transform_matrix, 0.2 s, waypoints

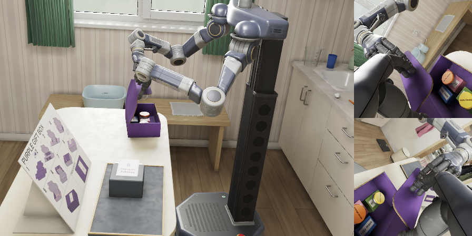R 476 -66 1055, 20 33 -92, -32 91 26, 76, tips 13 3 124, 25 94 125, 6 93 125, -10 40 65, -21 39 59. L 473 76 1055, 20 -33 -92, 31 91 -26, 76, tips 13 -2 124, 25 -94 125, 6 -93 125, -10 -40 66, -22 -39 59. Base. Camera 636 1798 1747, -17 -89 -43, -99 15 7
right matrix: -0.925 -0.323 0.201 0.476 -0.245 0.910 0.335 -0.066 -0.291 0.261 -0.921 1.055; gripper: 0.076; thumb: 0.013 0.003 0.124; index: 0.025 0.094 0.125; middle: 0.006 0.093 0.125; ring: -0.010 0.040 0.065; little: -0.021 0.039 0.059
left matrix: -0.929 0.309 0.201 0.473 0.233 0.915 -0.331 0.076 -0.286 -0.260 -0.922 1.055; gripper: 0.076; thumb: 0.013 -0.002 0.124; index: 0.025 -0.094 0.125; middle: 0.006 -0.093 0.125; ring: -0.010 -0.040 0.066; little: -0.022 -0.039 0.059
base: 0.000 0.000 0.000

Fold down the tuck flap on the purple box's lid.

right matrix: -0.925 -0.324 0.199 0.477 -0.247 0.910 0.333 -0.066 -0.289 0.259 -0.922 1.055; thumb: 0.013 0.002 0.124; index: 0.024 0.093 0.125; ring: -0.010 0.040 0.066; little: -0.021 0.039 0.058
left matrix: -0.930 0.306 0.202 0.474 0.231 0.917 -0.326 0.076 -0.285 -0.257 -0.924 1.054; thumb: 0.011 -0.001 0.124; index: 0.025 -0.093 0.125; little: -0.021 -0.039 0.059
